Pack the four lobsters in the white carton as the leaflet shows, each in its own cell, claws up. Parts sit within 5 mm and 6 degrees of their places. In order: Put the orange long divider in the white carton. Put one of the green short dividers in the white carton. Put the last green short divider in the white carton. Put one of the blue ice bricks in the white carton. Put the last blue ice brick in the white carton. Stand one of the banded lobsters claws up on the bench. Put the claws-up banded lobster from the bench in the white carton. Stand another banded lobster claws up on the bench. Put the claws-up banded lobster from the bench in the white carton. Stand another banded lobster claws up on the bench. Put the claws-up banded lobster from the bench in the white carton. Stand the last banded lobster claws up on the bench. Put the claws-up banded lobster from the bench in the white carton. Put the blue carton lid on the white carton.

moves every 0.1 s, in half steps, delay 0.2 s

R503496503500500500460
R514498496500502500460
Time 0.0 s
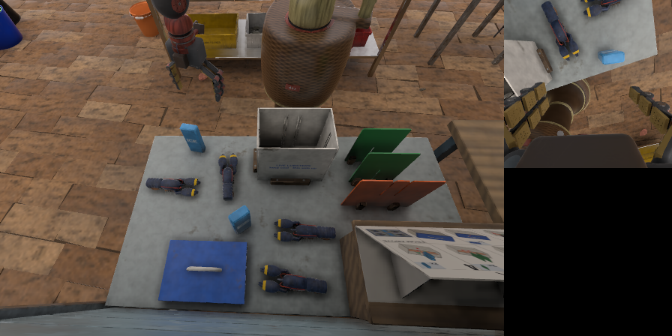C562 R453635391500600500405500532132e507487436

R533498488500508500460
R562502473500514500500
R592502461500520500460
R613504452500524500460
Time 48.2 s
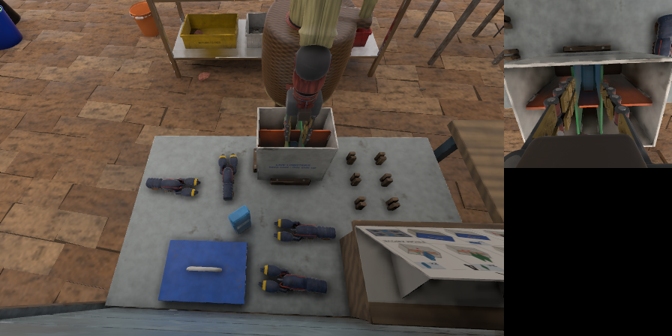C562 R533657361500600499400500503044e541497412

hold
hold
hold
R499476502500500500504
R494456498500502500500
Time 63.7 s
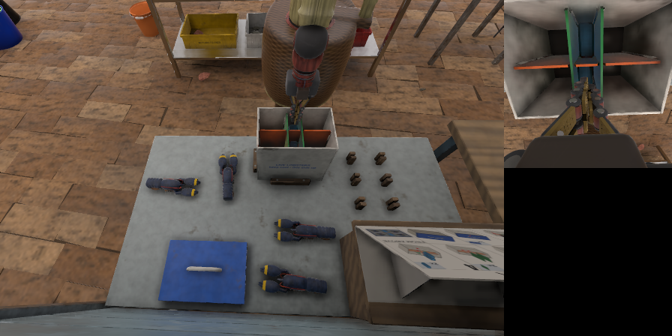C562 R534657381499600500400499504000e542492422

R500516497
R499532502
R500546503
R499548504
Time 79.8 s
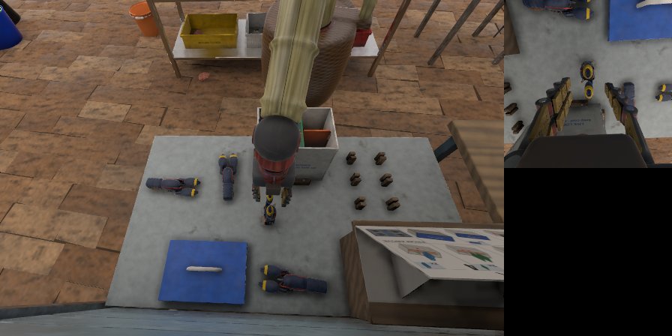C562 R509652305500600500400500504060e531526392

R502552510501498498500
R502560507
R501562508
R499552504
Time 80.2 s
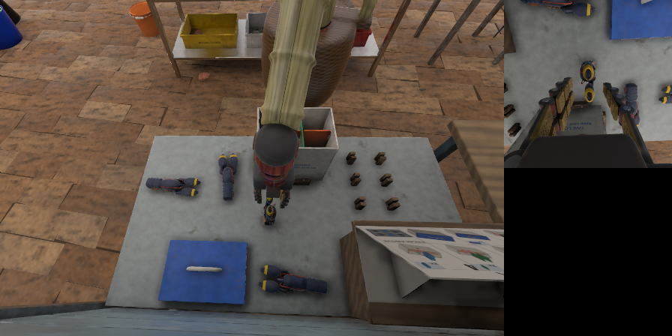C562 R509661306500600501400500504046e530531390

R499536504
R499522504
R499510504
R499500502
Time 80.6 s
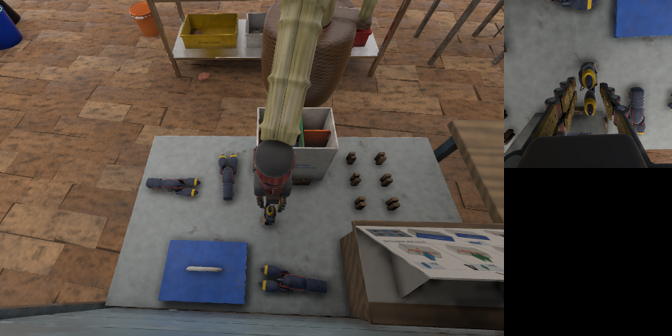C562 R509670307500600501400500504042e530537388

Re502520501
hold
hold
hold
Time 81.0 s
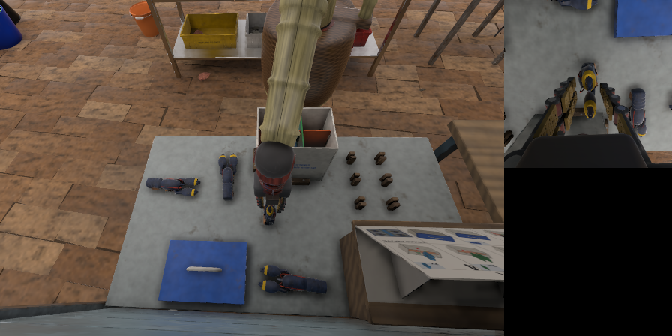C562 R509671307500600500400500503042e530538388

R499496502500500500467
hold
hold
R499496504
hold
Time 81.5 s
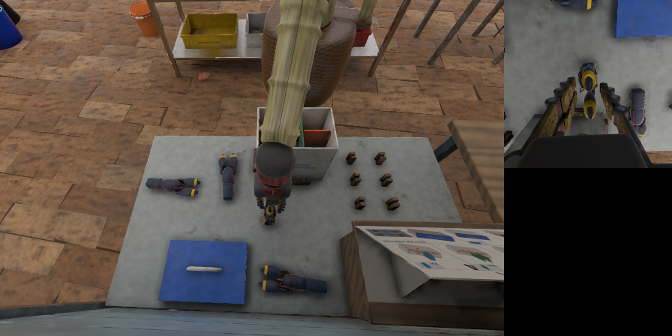C562 R509671307500600500400500503039e530538388

hold
hold
hold
hold
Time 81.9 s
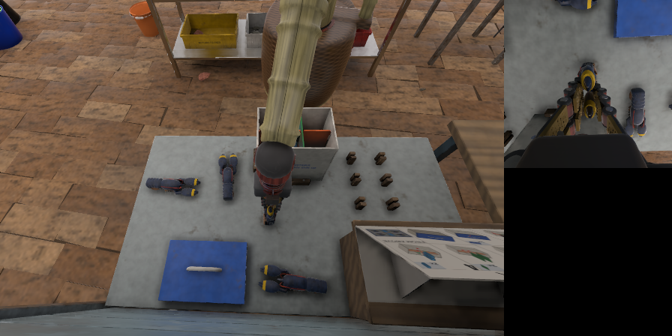C562 R509671307500600500400500503017e530538388

hold
R500486503
R500466503
R499434502498504499500e501474511
R499404504498508499500e504460521
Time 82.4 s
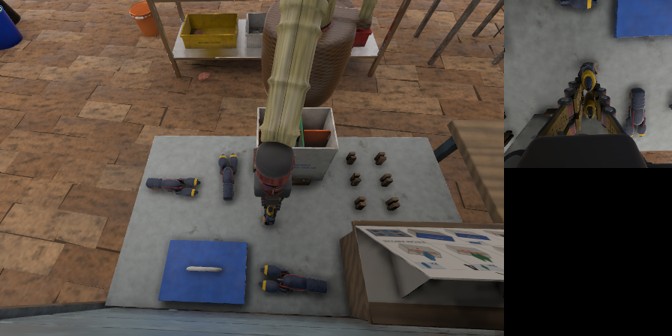C562 R509671307500600501400500503016e530537388

R498384512500520500500
R499372517502534501500
R501370524502548501500
R500368528500558500500
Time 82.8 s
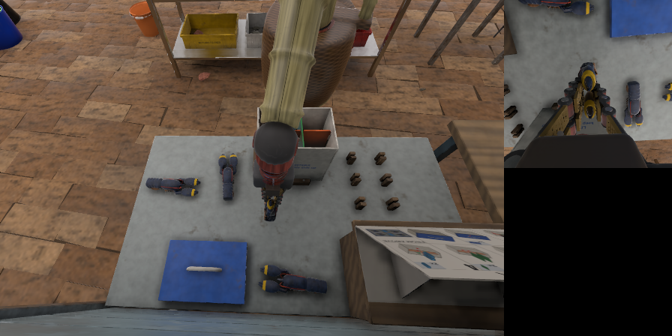C562 R510652308500600500401500513016e532524396

R500372536500564500500
R501380544500566500500
R503394557500566500500
R505408568501566498500
